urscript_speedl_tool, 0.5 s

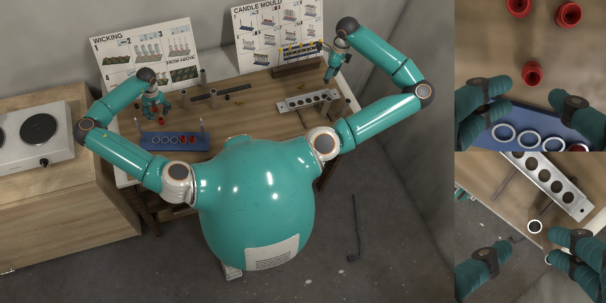R 366 1070 891, 0 100 1, 51 -1 86, 31, tips 0 -25 145, 12 23 147, -12 23 147. L -309 1248 850, 0 100 0, 97 0 24, 31, tips 0 25 145, 12 -24 146, -12 -24 146. Base. Camera 2193, -2 88 47, 100 2 0

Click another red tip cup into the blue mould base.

speedl(in_tool([0.000, 0.000, 0.000, 0.00, 0.00, 0.00]), a=5) # right
rq_move(192) # right
set_thumb([0.000, 0.000, 0.000]) # right
set_index([0.000, 0.000, 0.000]) # right
set_middle([0.000, 0.000, 0.000]) # right
speedl(in_tool([0.007, 0.006, 0.048, 0.00, 0.00, 0.00]), a=5) # left
rq_move(192) # left
set_thumb([0.000, 0.000, 0.000]) # left
set_index([0.000, 0.000, 0.000]) # left
set_middle([0.000, 0.000, 0.000]) # left
set_base([0.000, 0.000, 0.000])
